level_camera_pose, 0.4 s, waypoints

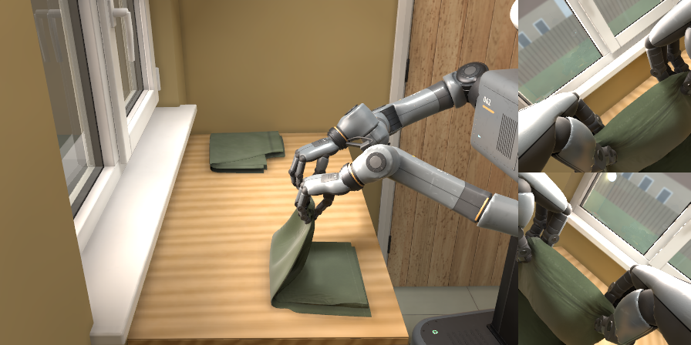R 106 692 1292, -25 96 -11, -95 -26 -19, 1, tips 16 39 123, 24 56 125, 6 57 126, -13 50 122. L 106 687 1149, -26 96 11, 95 27 -13, 2, tips 17 -33 124, 24 -52 126, 6 -51 126, -13 -47 121. Base. Camera 880, -1 45 89, 100 2 0
R526673573475596489405474481001t500500500i500500500m500500500r500500500 L526672537474596511595527487002t500500500i500500500m500500500r500500500 B500500500

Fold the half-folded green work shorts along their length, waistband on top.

R535678573475596489405474481000t506534482i498479490m500487494r500499500 L535677537474596511595527487000t505461481i498525488m500515492 B501500500
